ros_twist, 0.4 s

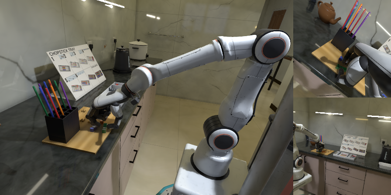R 527 148 873, 10 3 -99, 94 32 10, 11, tips 24 44 155, 25 90 156, 9 61 105, -14 57 93, -30 55 84. Base. Camera 162 647 1309, 31 -85 -42, -92 -37 9

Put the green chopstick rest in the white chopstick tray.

twist: {linear: {x: 0.000, y: 0.000, z: -0.014}, angular: {x: 0.00, y: 0.00, z: 0.00}}
gripper: {position: 0.011}
thumb: {thumb_x: 0.000, thumb_y: 0.000, thumb_z: 0.000}
index: {index_x: 0.000, index_y: 0.000, index_z: 0.000}
middle: {middle_x: 0.000, middle_y: 0.000, middle_z: 0.000}
ring: {ring_x: 0.000, ring_y: 0.000, ring_z: 0.000}
little: {little_x: 0.000, little_y: 0.000, little_z: 0.000}
cmd_vel: {linear: {x: 0.000, y: 0.000}, angular: {z: 0.000}}
